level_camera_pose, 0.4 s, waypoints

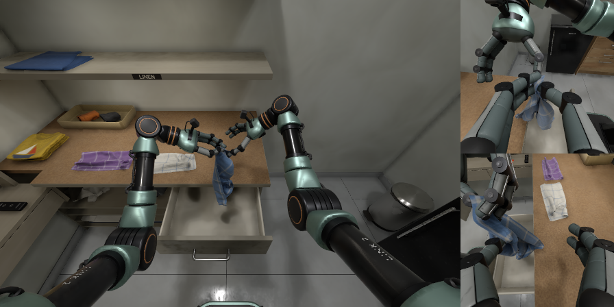R 1 453 504, -77 64 0, 0 0 100, 99, tips 0 -59 145, 12 58 147, -12 57 147. L -33 418 438, 89 44 11, 9 5 -99, 0, tips 0 3 145, 12 -2 147, -12 -5 147. Base. Head 0 45. Camera 1490, 0 71 70, 100 0 0
R500613376423564500500500600099t500500500i500500500m500500500 L492605360589544511509505401000t500500500i500500500m500500500 B500500500 E500500

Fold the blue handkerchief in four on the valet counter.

R499614376423564500500500600100t500501500 Lt500476485i500519489m500522488
